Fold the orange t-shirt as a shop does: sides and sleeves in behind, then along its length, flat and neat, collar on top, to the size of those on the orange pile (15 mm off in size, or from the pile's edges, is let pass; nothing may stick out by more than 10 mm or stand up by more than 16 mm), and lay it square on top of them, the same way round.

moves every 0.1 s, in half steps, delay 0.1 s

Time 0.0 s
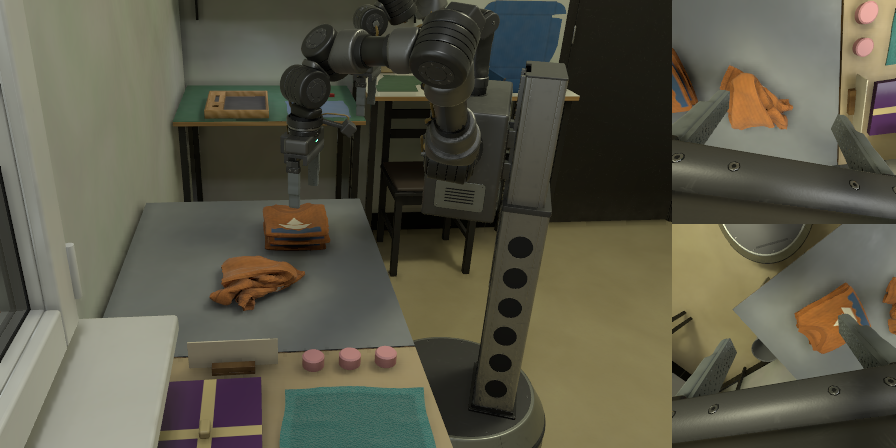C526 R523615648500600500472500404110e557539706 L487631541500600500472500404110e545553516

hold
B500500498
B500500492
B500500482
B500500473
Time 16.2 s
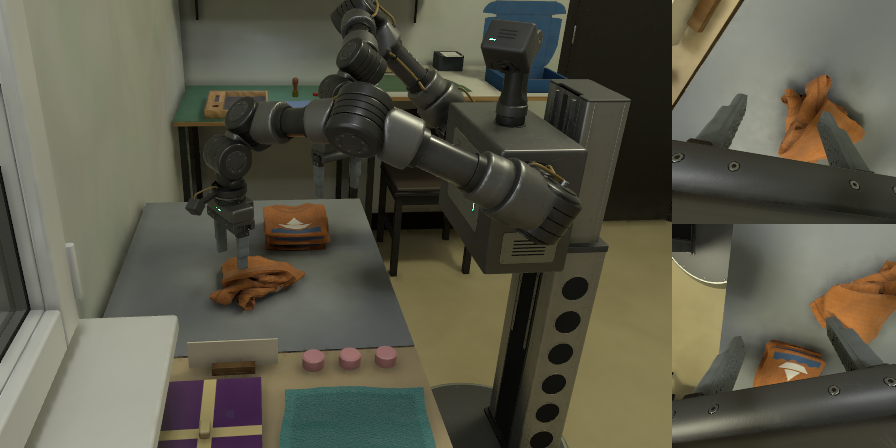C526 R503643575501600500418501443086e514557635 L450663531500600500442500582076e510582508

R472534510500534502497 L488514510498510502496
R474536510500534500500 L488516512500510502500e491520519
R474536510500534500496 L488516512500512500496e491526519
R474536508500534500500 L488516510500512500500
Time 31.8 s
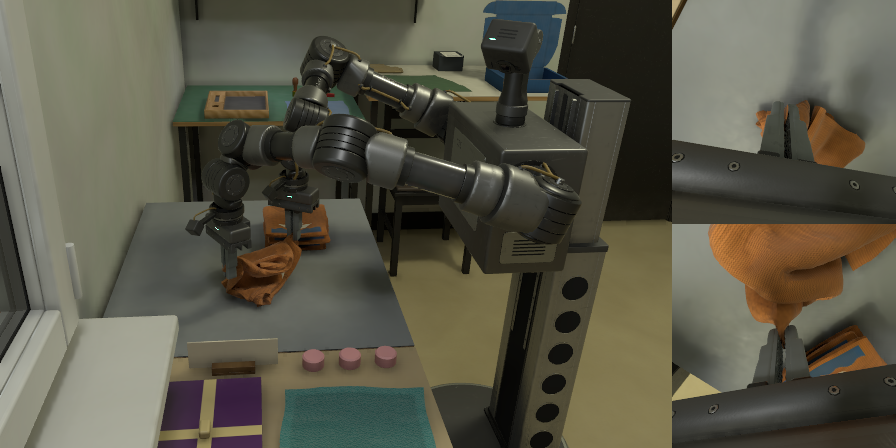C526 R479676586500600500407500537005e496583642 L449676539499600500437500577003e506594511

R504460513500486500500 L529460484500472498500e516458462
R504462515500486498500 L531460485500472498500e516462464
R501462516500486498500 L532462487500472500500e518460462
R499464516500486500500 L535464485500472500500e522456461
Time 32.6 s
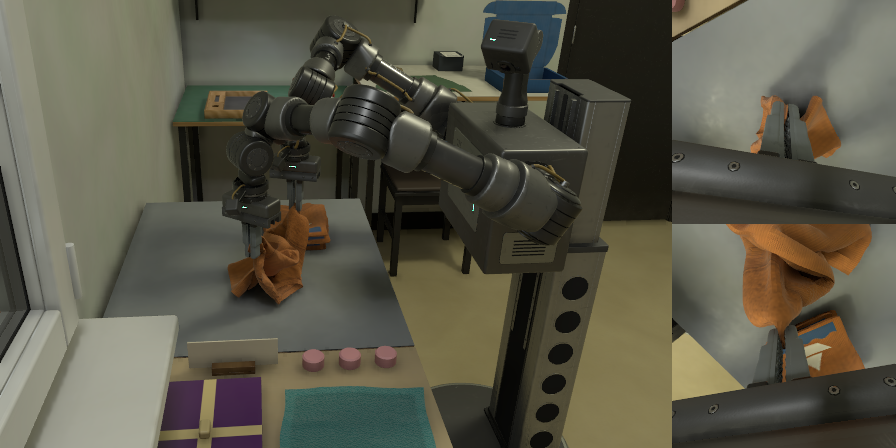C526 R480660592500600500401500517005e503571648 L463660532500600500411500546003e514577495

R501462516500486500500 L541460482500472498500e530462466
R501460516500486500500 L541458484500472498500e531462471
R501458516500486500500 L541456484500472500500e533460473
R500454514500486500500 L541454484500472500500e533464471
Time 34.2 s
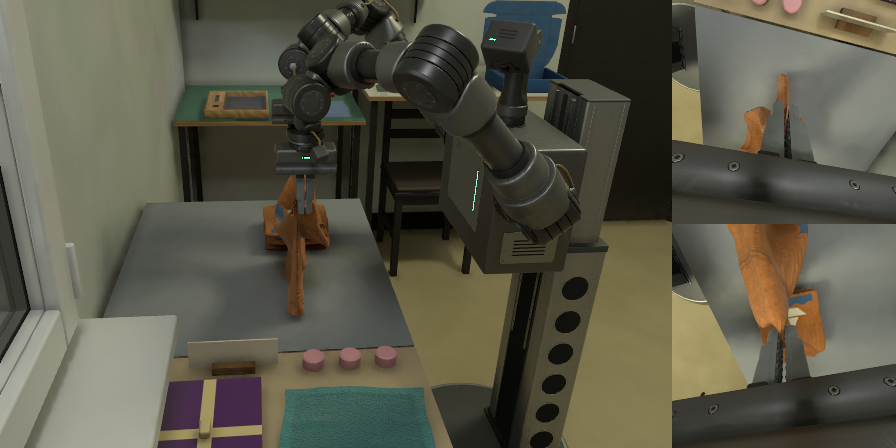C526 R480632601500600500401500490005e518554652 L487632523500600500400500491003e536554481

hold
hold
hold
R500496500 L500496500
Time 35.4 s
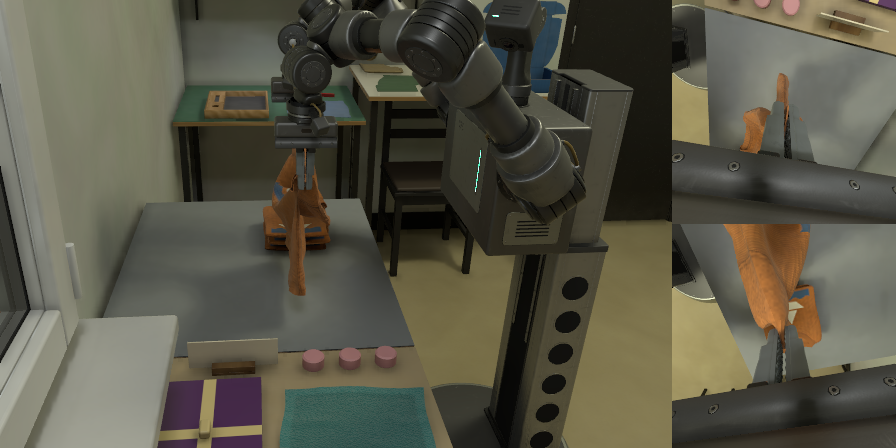C526 R480618601500600500401500490005e519541651 L487618523500600500400500491003e537541482

R500458500e500458500 L500458500e500458500
R500458500e500458500 L500458500e500458500
R500458500e500458500 L500458500e500458500
R500456500e500458500 L502456500e500458500
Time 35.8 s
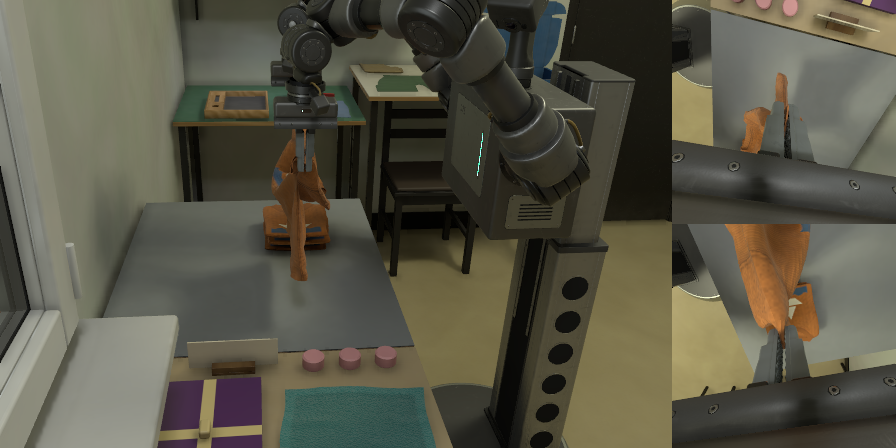C526 R480608601500600500401500490005e519529651 L487608523500600500400500491003e537530482

R500458500e500458500 L502458500e500458500
R500458500e500456500 L500456500e500458500
R500458500e500458500 L500458500e498458500
R502462500e498460502 L500464500e498460498
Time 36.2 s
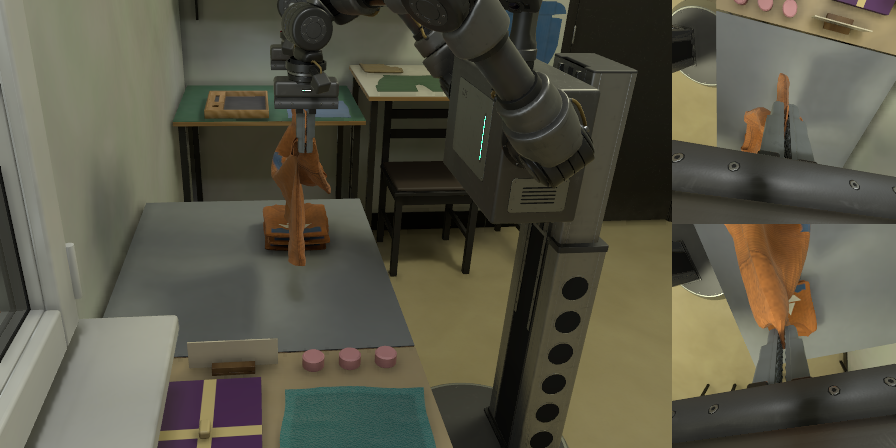C526 R479599601500600500401500490005e519521651 L487599523500600500400500491003e537521482

R500472500e493466503 L500472500e495464495
R500486500e495480503 L500486500e496480497
hold
hold
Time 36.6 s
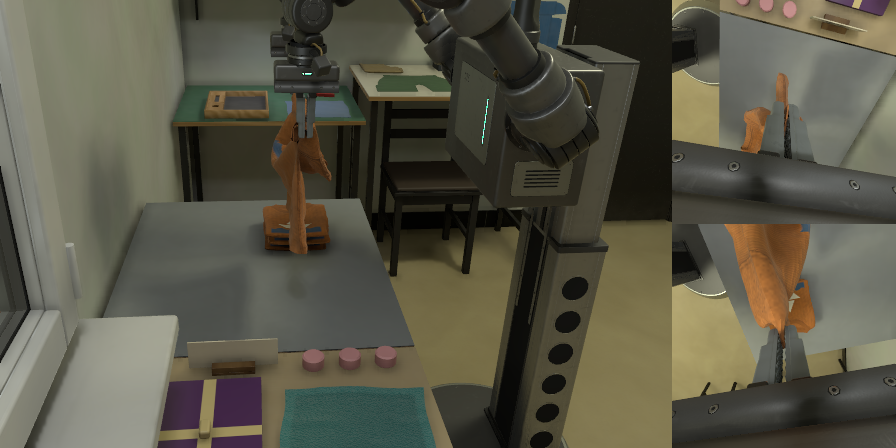C526 R480594601500600500401500490005e518516652 L487594523500600500400500491003e536517481

hold
hold
hold
hold
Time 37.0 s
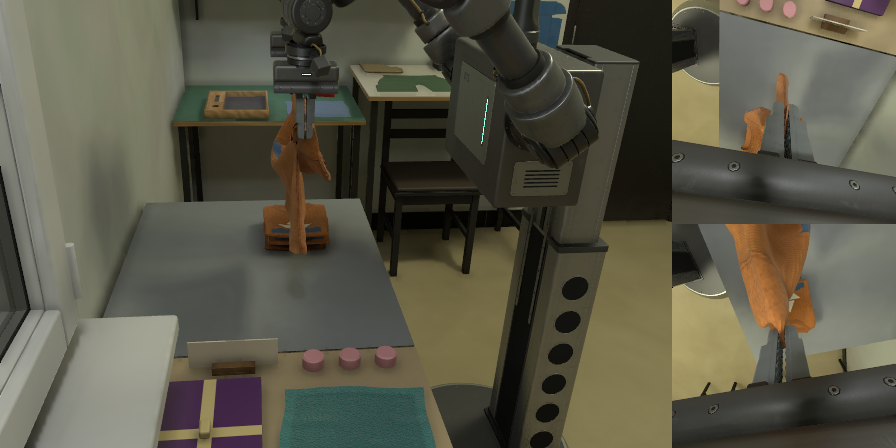C526 R480594601500600500401500490005e519516652 L487594523500600500400500491003e536517481

hold
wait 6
R510500500501500496500 L511500496501498496500
R520502501501500492500 L521500493501498492500
R532504501500500490500 L534502489502500490500
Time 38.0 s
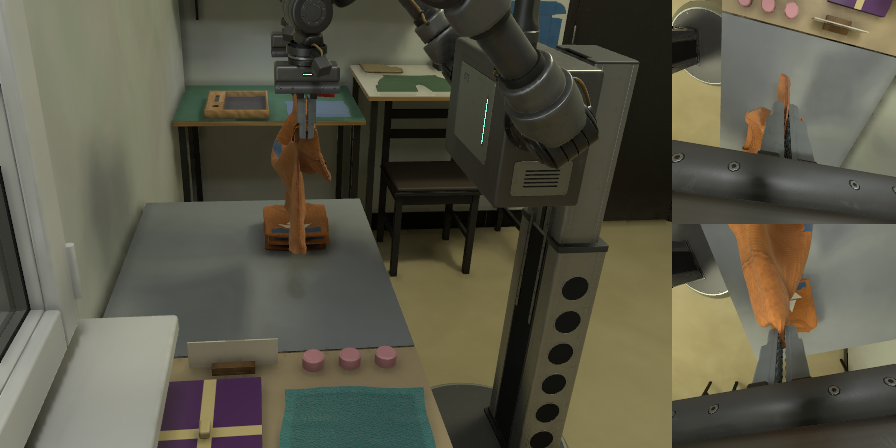C526 R481595602503600501401503490005e519516652 L489595522502600500401502490003e536517480

R540506500500500486500 L543506487502500486500
R550508502501500484500 L551508486501498484500
R552510502503500482500 L555510484501498480500
R556512503503500482500 L557512487501500480500
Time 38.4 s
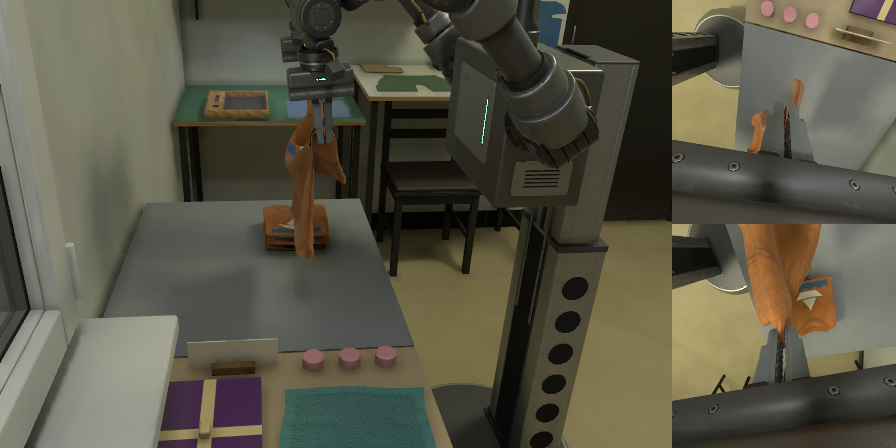C526 R491596602513599501401513490005e518517654 L499596519513599501401513490003e538518475

R556514503501500482500 L558514489503500482500
R554516503501500482500 L558516491503500484500
R554518503501500482500 L556518493501500484500e504510474
R554522503503500484500 L554522492501500482500e501512478
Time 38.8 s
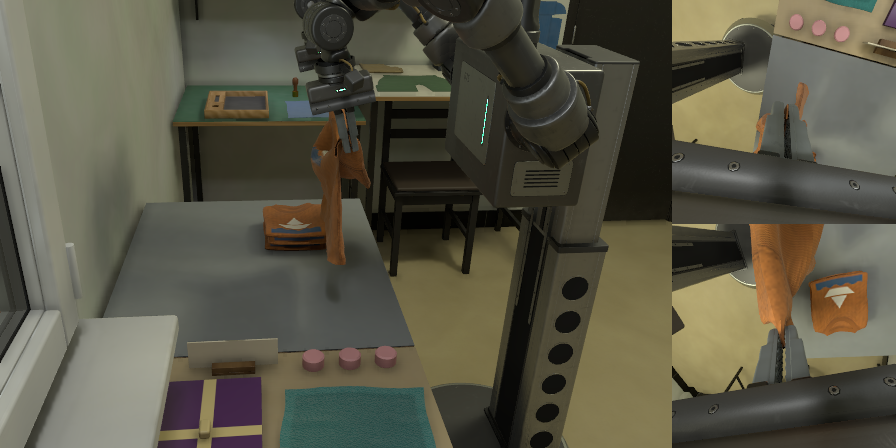C526 R503600602525597502404526490005e516520657 L511600517525597503404525490003e539520469

R554524505502500486500 L552524494503500484500e500516474
R552526504500500486500 L551526496502500486500
R550528504500500486500 L551526496502500486500
R544528503502500488500 L547528499502500486500
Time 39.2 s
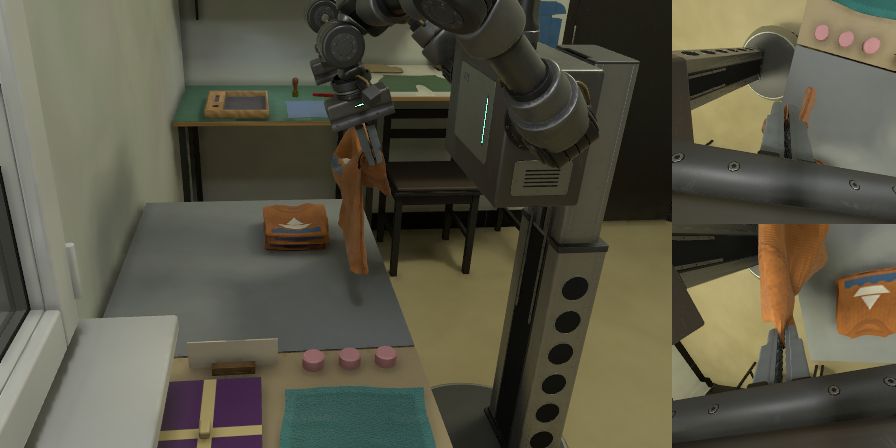C526 R513605603535594503407535490005e512525661 L522605516534594504407535491003e538524464

R538524502502500490500 L540526500502500490500
R530518503499500492500 L530520501499500492500
R524514502499500494500 L522514500
R512508502 L512508502501500496500
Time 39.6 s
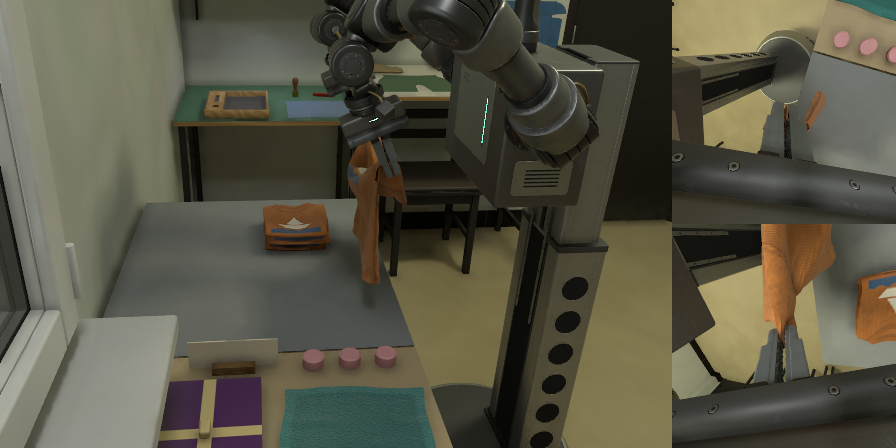C526 R520609603540592504409540491005e510528662 L528609516540592504409540491003e537528461

L504502501
hold
hold
hold
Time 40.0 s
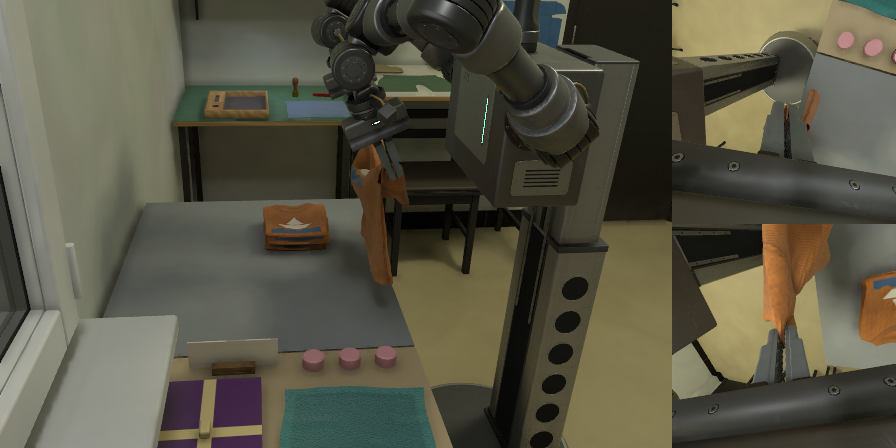C526 R520610604540591504409541491005e510529663 L529610516541591504409541491003e537529461

hold
hold
hold
hold
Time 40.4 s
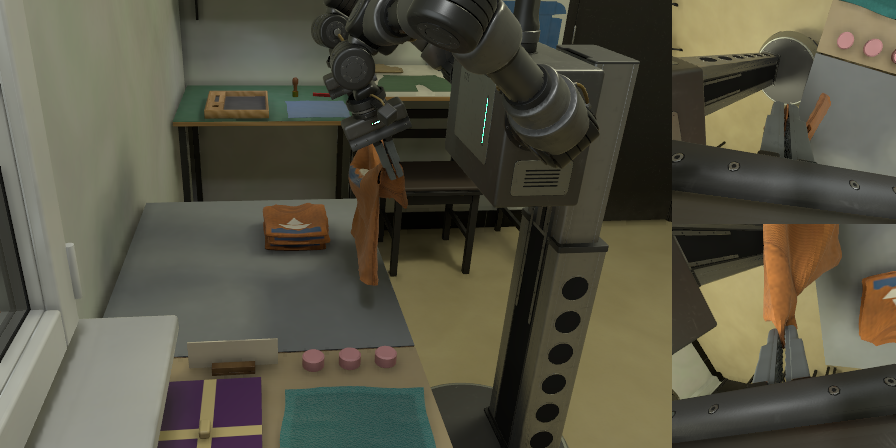C526 R520610604540591504409541491005e510529663 L529610516541591504409541491003e537529461

hold
hold
hold
hold
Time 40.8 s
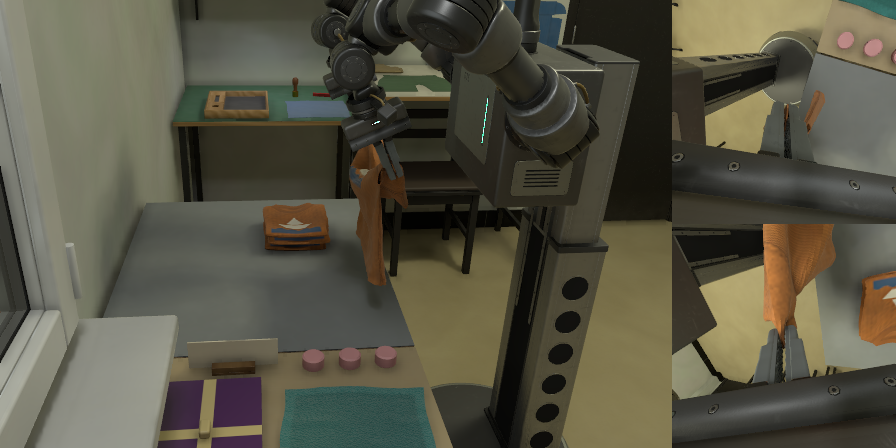C526 R520610604540591504409541491005e510529663 L529610516541591504409541491003e537529461

hold
hold
hold
hold
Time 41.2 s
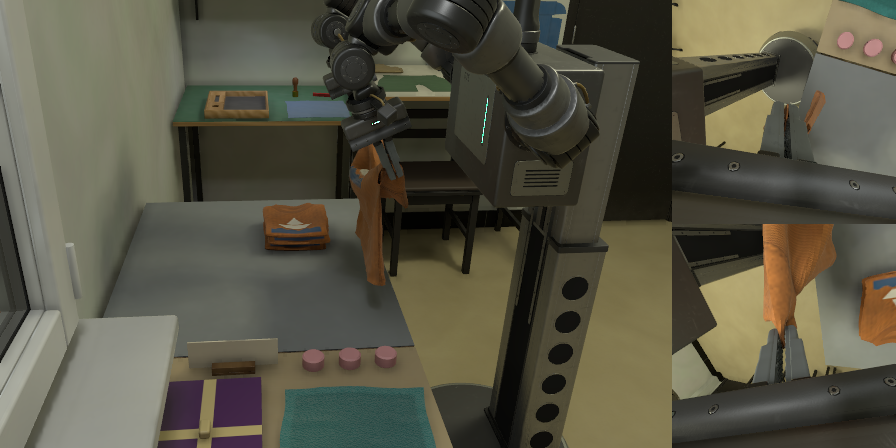C526 R520610604540591504409541491005e510529663 L529610516541591504409541491003e537529461

hold
hold
hold
hold
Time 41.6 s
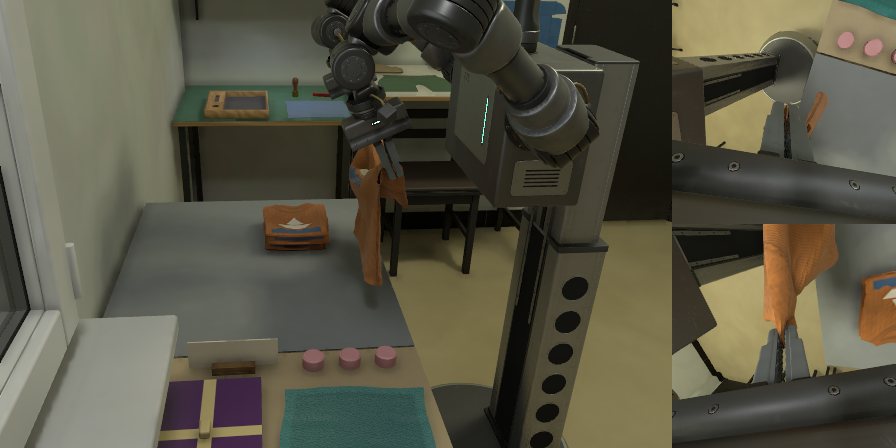C526 R520610604540591504409541491005e510529663 L529610516541591504409541491003e537529461

hold
hold
hold
hold
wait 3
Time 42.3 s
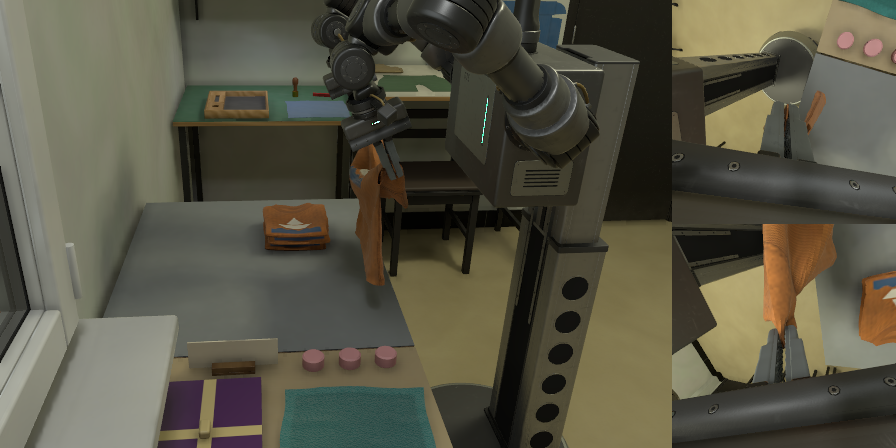C526 R520610604540591504409541491005e510529663 L529610516541591504409541491003e537529461

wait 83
R506508501500500498500e500500500 L506502499
R510518502 L511506496500500498500
R514530504500500498500 L515510492
R514540504501502496500 L516516488501500496500
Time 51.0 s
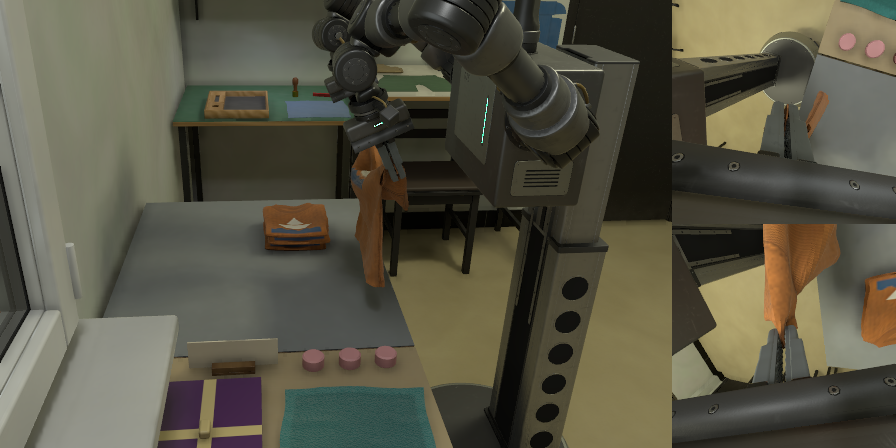C526 R522613604541591504409542491005e508531663 L531611515541591504409541491003e537530459

R514548504 L514524488
R510554502501500496500 L510530487501500496500
R504556501 L506534487
R498558500 L500538486
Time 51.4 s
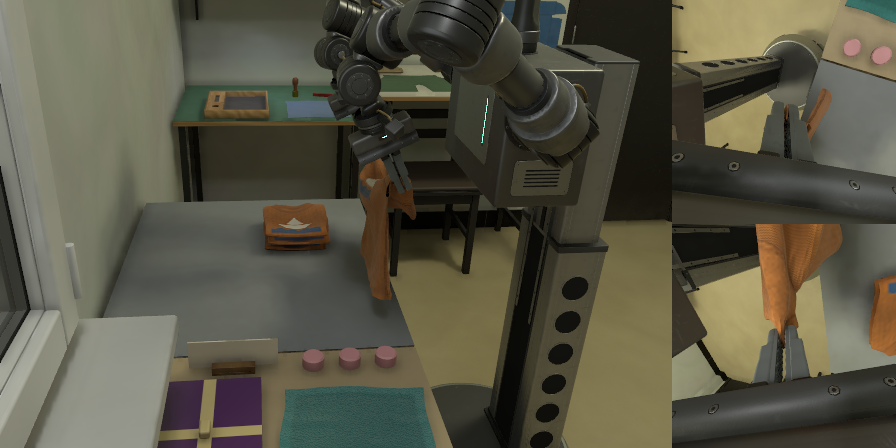C526 R524624604544590504411544491005e503539662 L533617513543590505410543491003e536534456

R490554498 L490544486e484522499
R482550497 L478548486e479524507
R474548498 L469548489
R468546497 L463544492
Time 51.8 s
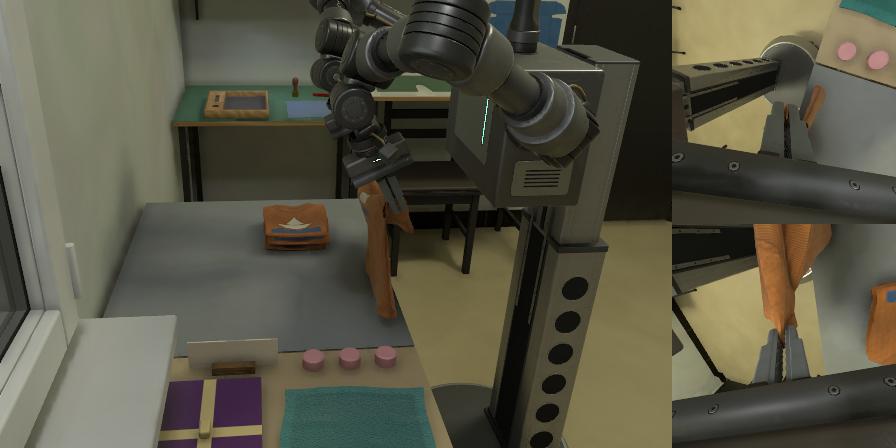C526 R522634604544590504411544491005e500544660 L530626510544590505411544491003e533538456

R464538494500500502500e489516482 L459540493497500504500
R462534496499500504500 L457538493
R460532496501500506500 L456534495499500506500
R458532495499500506500 L454534495501500506500
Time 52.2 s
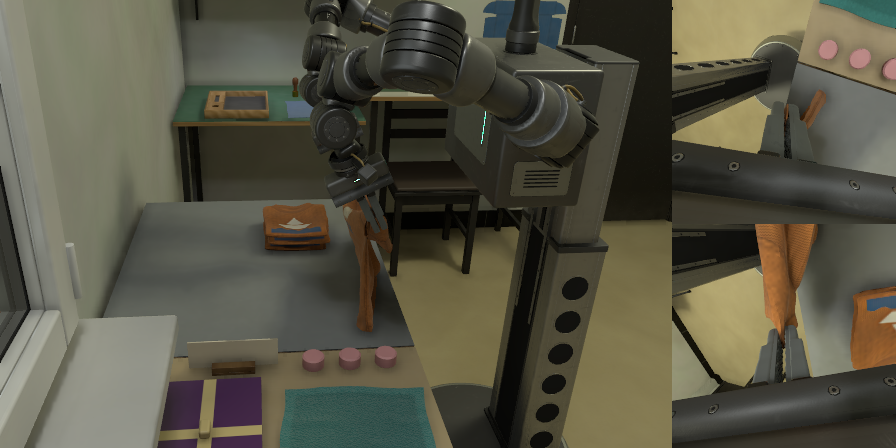C526 R514642603543590504410543491005e497549656 L522634509542591504410542491003e527543459

R458530495499500506500 L452536494499498506500
R458530495499500506500 L452536494499498506500
R460532498499500506500 L452536494499500506500
R458532497499500506500 L454536495499500506500e481514519
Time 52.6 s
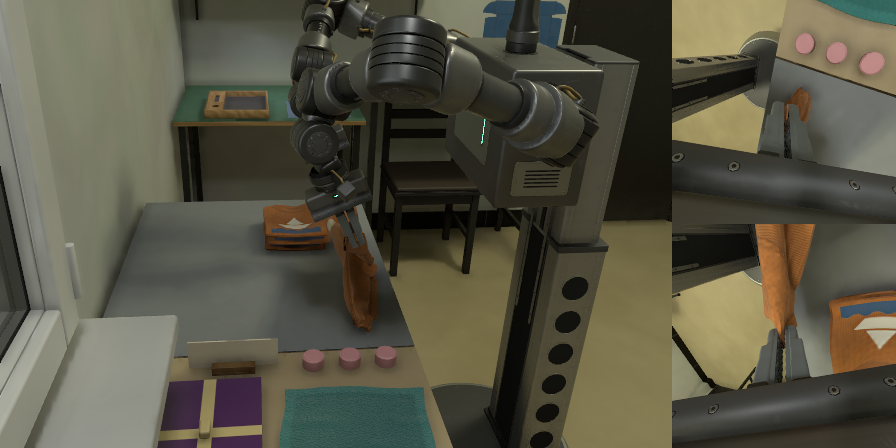C526 R504650602539592504408539491005e494554652 L510642508538592504408538490003e522549462

R458532495501500508500 L454536495499500506500
R458532495501500508500 L452534496499500508500
R458530495499500508500 L454534495499500508500
R458530497499500508500 L452536494501500508500
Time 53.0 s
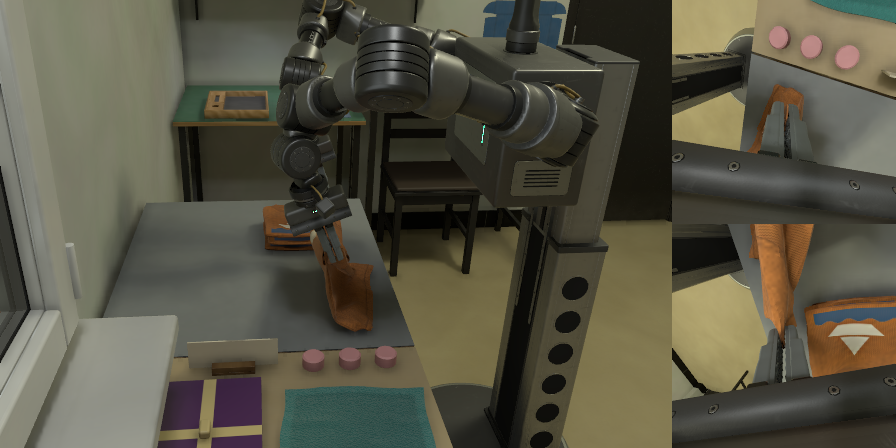C526 R495657601534594504406534491005e492558649 L501650506534594503406534490003e518553467

R458532497499500508500 L452536496501500508500
R458532495499500508500 L452536496499500508500e482538509
R458532495499500508500 L454536495499500508500e482540509
R458532495499500508500 L454538495499500508500
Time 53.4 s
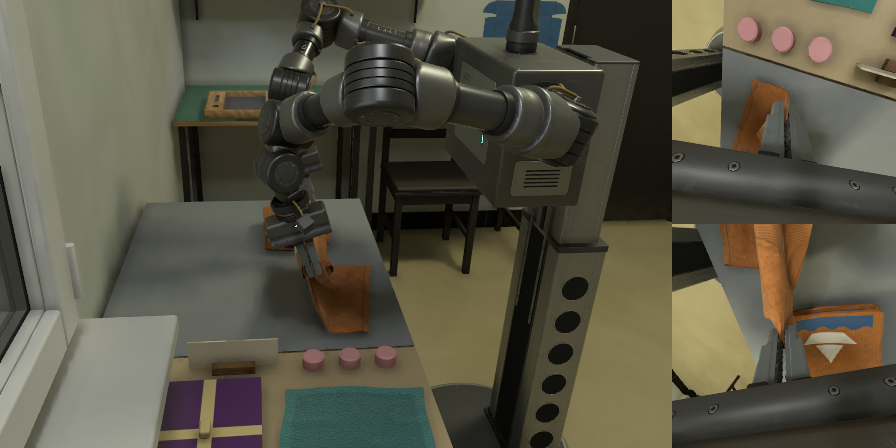C526 R486663601529596503405529491005e491562645 L491658506529596503405529490003e514560469

R458532495499500508500 L452538494498500510500
R460532496499500508500 L454536497498500510500
R458530497500500510500e493534491 L454536497498500510500
R460532498500500510500 L454538495499500508500e486542514
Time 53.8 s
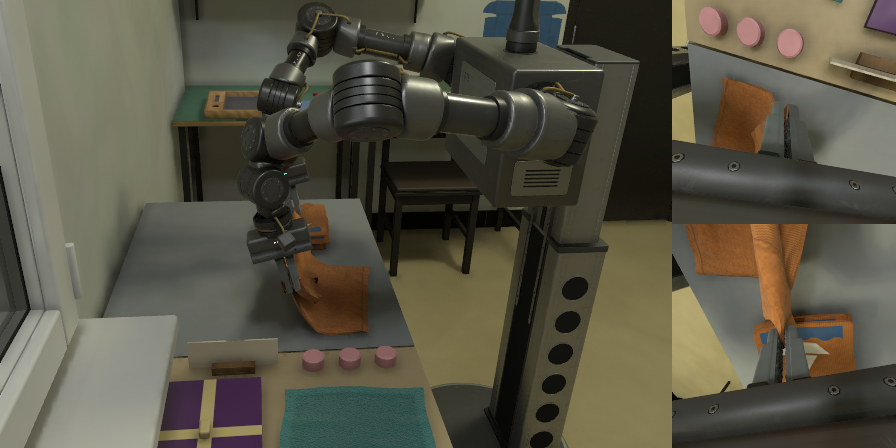C526 R477670600523597503403524490005e489568642 L481666505523597502403523490003e510566473

R460532496499500508500 L454538495499500508500
R460532496499500508500 L454538495498500510500
R460532496498500510500 L456538495498500510500
R460532496498500510500e496530487 L456538497500500510500
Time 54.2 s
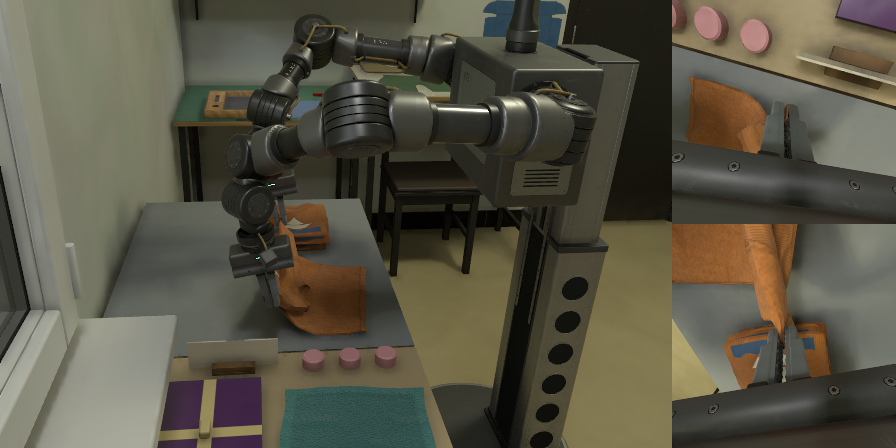C526 R469677599518598502402518490005e488574639 L471674504518598501402518490003e507574478

R460532496498500510500e498540489 L456538495500500510500e492544513
R460534496500500510500e495540491 L454538495498500510500e489546517
R460534496500500510500e496532485 L454540495498500510500
R460532496498500510500 L454536495498500512500
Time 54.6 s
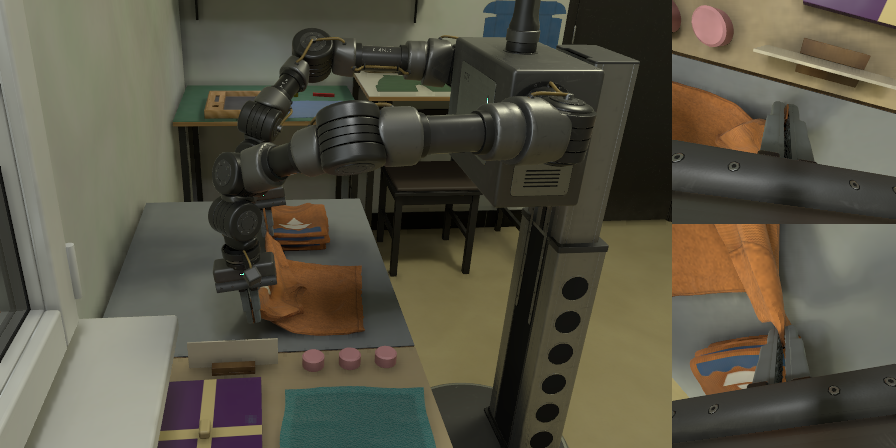C526 R460684598511599502401511490005e488581636 L462682503511599501401511490003e505583482

R462534496498500510500 L456538497498500512500
R462534498498500510500e500542490 L456538497498500512500e496548526
R464532496498500510500 L458538497498500510500
R468530497498500510500 L464534494499500508500
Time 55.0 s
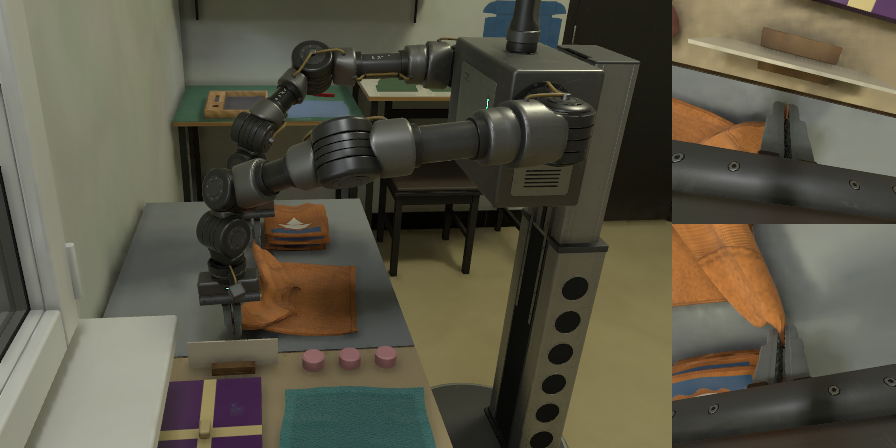C526 R453691597505600500401505490005e488589633 L453690502504600500401504490003e504592488

R476522496501500508500 L470524497499500508500
R484516499501500506500 L480518499
R492508499 L490510498499500504500
hold
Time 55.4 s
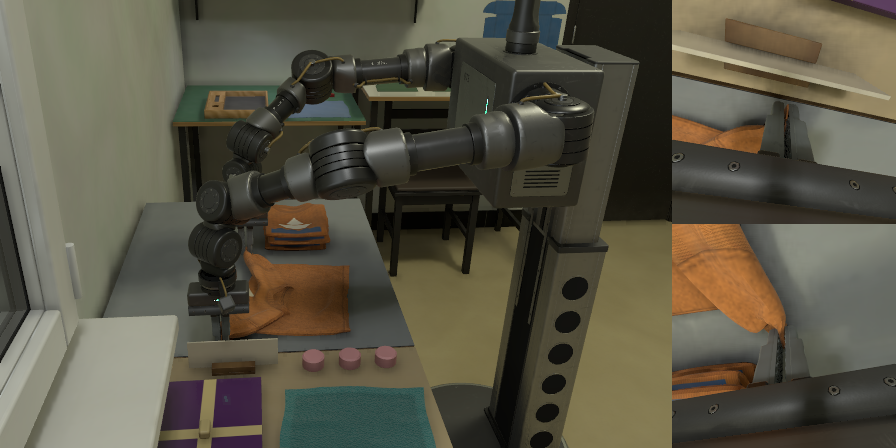C526 R449695597501600501400501490005e488592631 L448694501501600500400501490003e504597493

R500500500
hold
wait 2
R500500500500500500517 L500500500500500500519
hold
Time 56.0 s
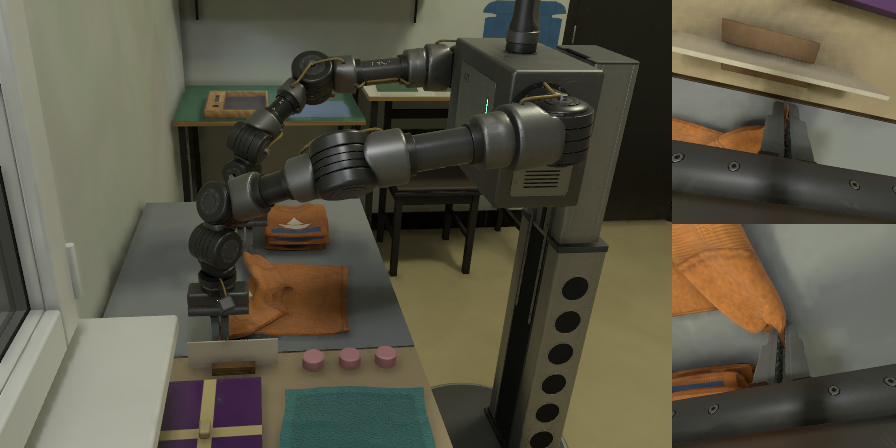C526 R449695597500600501400500490005e488592631 L448694501500600500400500490003e504597493

hold
hold
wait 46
R500500500500500500517 L500498500500500500518
hold
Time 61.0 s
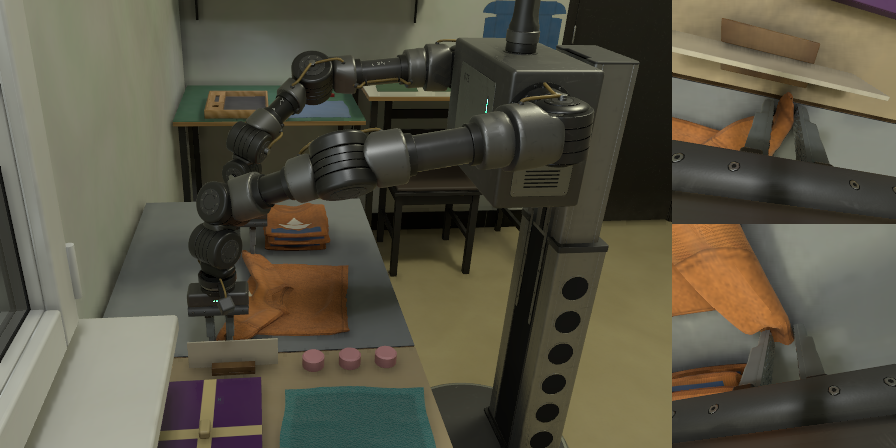C526 R449695597500600501400501490022e488592631 L448694501500600500400500490022e504597493

hold
hold
hold
hold
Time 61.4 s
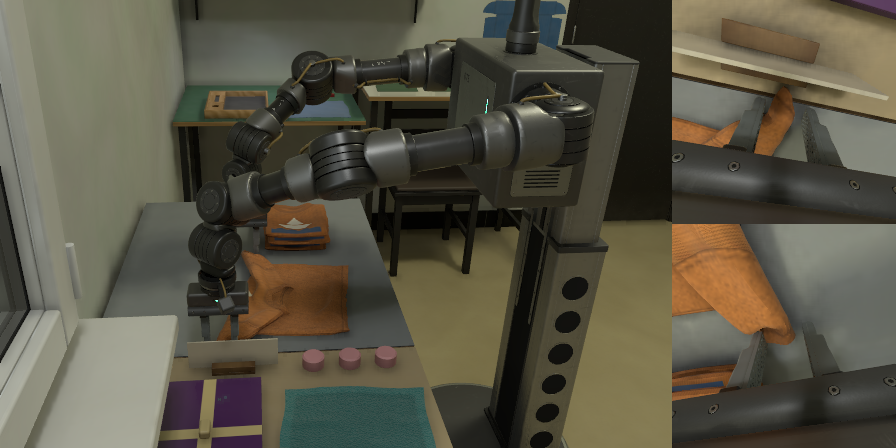C526 R449695597500600501400501490039e488592631 L448694501500600500400500490040e504597493

R500490498 L502494500
R500472498498502502500 L504484503502502500500
R500462498498504502500 L504474503502504500500
R500460498500506500503 L504468501500506500500
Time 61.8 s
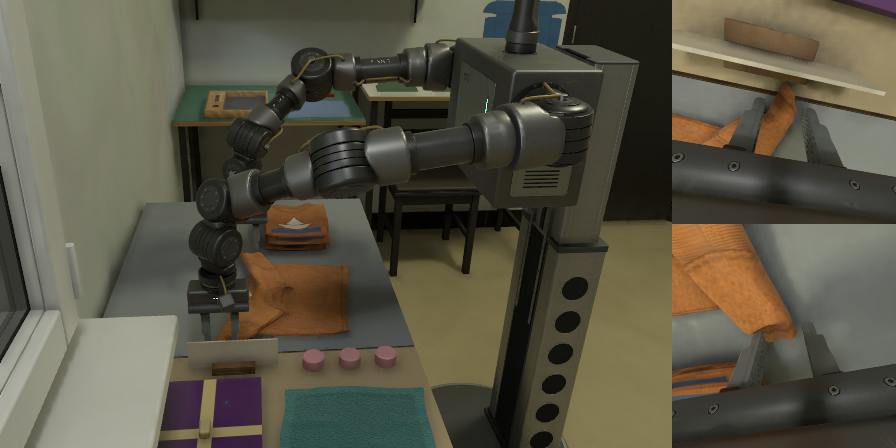C526 R448691597500600500400500491039e488590632 L448692502500600500400500491040e504595491

R502466498500508500500 L502466500500508500500
R500472498500508500500 L500468500500508500500
R500480502500508500500 L502474500500506500500
R500486500500506500500 L502480500500506500500
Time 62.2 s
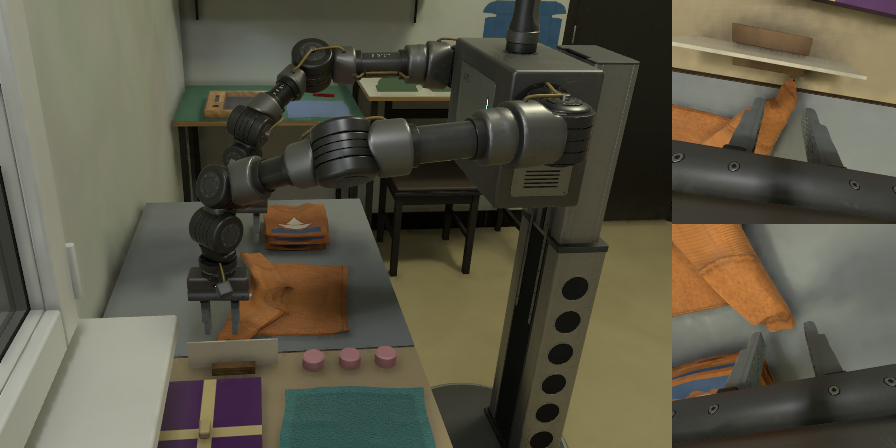C526 R449684596500600500400500497042e488585634 L449685502500600500400500497040e504588488

R500492500500504500500 L500488498
R500496500 L500494500
hold
hold
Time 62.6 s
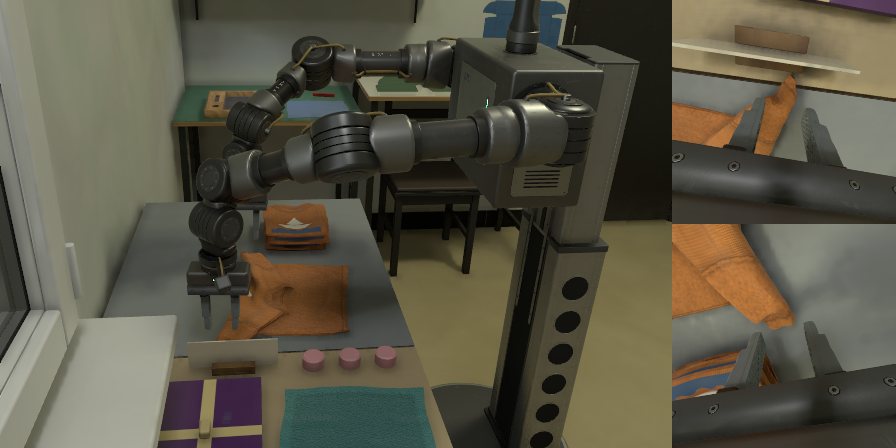C526 R449683596500600500400500499042e488584634 L449683502500600500400500498040e504587488

hold
R504494499500506500500 L504496501500506500500
R507490497500512500500 L508490503500514500500
R509484493500520500500 L511484506500522500500
R511480492500528500500 L517482507500528500500
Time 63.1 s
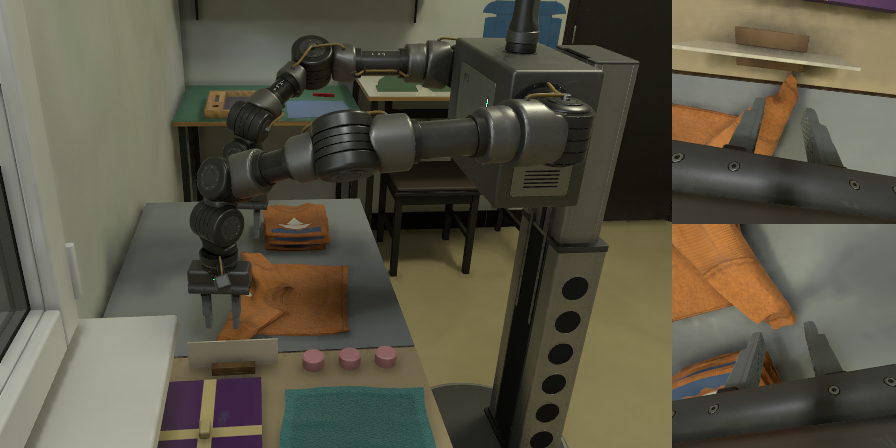C526 R449682596500600500400500503042e488584635 L449682502500600500400500503040e504586487

R515476492500534500500 L521480507500532500500
R517474493500536500500 L521476507500536500500
R518474491500536500500 L523476510500538500500
R518476491500536500500 L523478510500538500500
